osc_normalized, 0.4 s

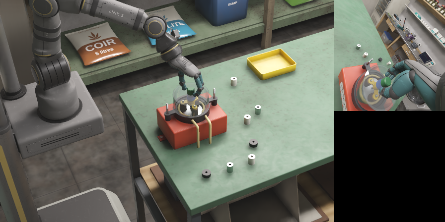R 403 -287 155, 0 0 -100, 47 -88 0, 30, tips 12 18 104, 20 61 106, 5 60 105. Base. Camera -146 -1448 1173, 29 70 -65, 91 -41 -5

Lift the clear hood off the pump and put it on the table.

[-0.001, 0.002, -0.005, 0.000, 0.000, 0.000, 0.51, 0.005, 0.033, 0.000, 0.000, -0.038, 0.000, 0.000, -0.032, 0.000, 0.000, 0.000, 0.000]
